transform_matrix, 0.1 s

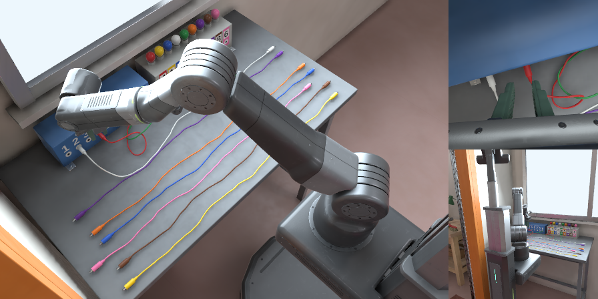R 687 287 888, 17 -3 -98, -18 -98 0, 24. Base. Camera -32 518 1847, 38 -38 -84, -71 -71 0
matrix: 0.969 -0.178 0.173 0.687 -0.176 -0.984 -0.032 0.287 0.176 0.001 -0.984 0.888; gripper: 0.024
base: 0.000 0.000 0.000

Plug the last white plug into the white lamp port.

matrix: 0.943 -0.288 0.167 0.678 -0.283 -0.958 -0.052 0.234 0.175 0.002 -0.985 0.893
